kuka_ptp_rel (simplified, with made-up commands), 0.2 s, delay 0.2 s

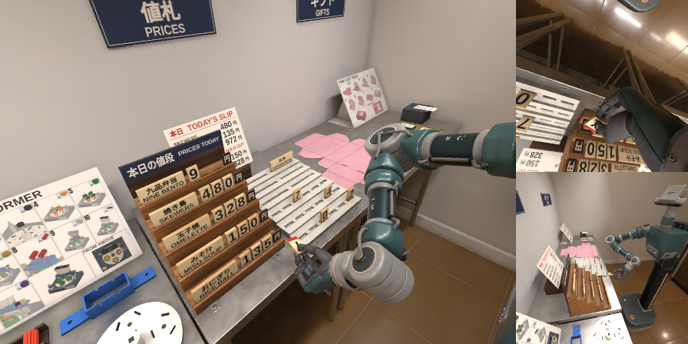R joints 67 20 -113 130 12 -103 -49, 406 5 38, 98 -14 -14, -10 23 -97, 3, tips 15 38 123, 23 56 125, 5 56 124, -10 43 56, -22 42 51. Torso joints 688. Base. Camera 152 292 519, 68 -49 -54, -63 -77 -9

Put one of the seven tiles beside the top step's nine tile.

PTP_REL {A1 -0.26, A2 0.54, A3 5.36, A4 0.54, A5 1.39, A6 -0.58, A7 3.93}
GRIP(0.0)
